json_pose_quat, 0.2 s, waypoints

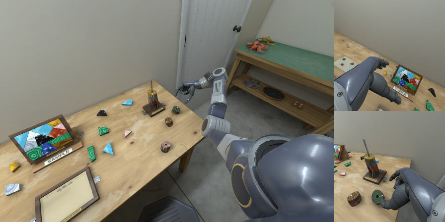R 588 -307 903, -21 64 -74, 92 40 8, 43, tips 15 7 124, 15 87 125, 6 43 74, -10 40 66, -21 39 59. L 361 421 1086, 66 -38 -64, -50 -87 0, 96, tips 15 12 123, 21 -106 124, 4 -106 125, -13 -107 122, -28 -104 102. Base. Head -21 48. Camera 107 -29 1395, 62 -24 -74, -36 -93 0
{"right": {"position": [0.588, -0.307, 0.903], "rotation": [0.279, -0.501, -0.788, -0.226], "gripper": 0.043, "thumb": [0.015, 0.007, 0.124], "index": [0.015, 0.087, 0.125], "middle": [0.006, 0.043, 0.074], "ring": [-0.010, 0.040, 0.066], "little": [-0.021, 0.039, 0.059]}, "left": {"position": [0.361, 0.421, 1.086], "rotation": [0.109, 0.876, -0.233, 0.408], "gripper": 0.096, "thumb": [0.015, 0.012, 0.123], "index": [0.021, -0.106, 0.124], "middle": [0.004, -0.106, 0.125], "ring": [-0.013, -0.107, 0.122], "little": [-0.028, -0.104, 0.102]}, "base": [0.000, 0.000, 0.000], "head": [-0.370, 0.836]}

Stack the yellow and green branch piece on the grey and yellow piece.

{"right": {"position": [0.580, -0.318, 0.899], "rotation": [0.277, -0.489, -0.794, -0.230], "gripper": 0.044, "thumb": [0.015, 0.006, 0.124], "middle": [0.006, 0.044, 0.073], "little": [-0.022, 0.039, 0.058]}}
